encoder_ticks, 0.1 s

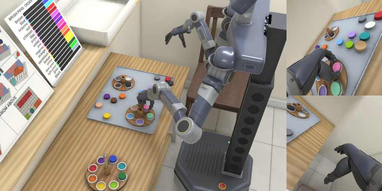R joints 6 13 33 119 16 -100 -33, 402 -342 118, 0 0 -100, 100 0 0, 96, tips 15 -12 123, 21 106 124, 4 106 125, -13 107 122, -28 104 102. L joints 69 60 -111 110 39 -48 25, 436 159 38, 0 0 -100, -87 50 0, 35, tips 15 -22 124, 24 -72 125, 6 -73 125, -10 -42 56, -22 -42 51. Torso joints 555. Base. Camera 63 1384 1357, 22 -68 -70, -95 -31 0
2113,2193,2422,3404,2232,911,1677,96,15,-12,123,21,106,124,4,106,125,-13,107,122,-28,104,102,2835,2730,785,3295,2497,1499,2333,35,15,-22,124,24,-72,125,6,-73,125,-10,-42,56,-22,-42,51,555,0,0,2048

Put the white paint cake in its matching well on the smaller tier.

2112,2188,2422,3401,2234,917,1676,96,15,-12,123,21,106,124,4,106,125,-13,107,122,-28,104,102,2792,2725,808,3319,2473,1452,2382,51,15,-14,124,24,-80,125,6,-80,125,-10,-41,62,-22,-41,54,558,0,0,2048
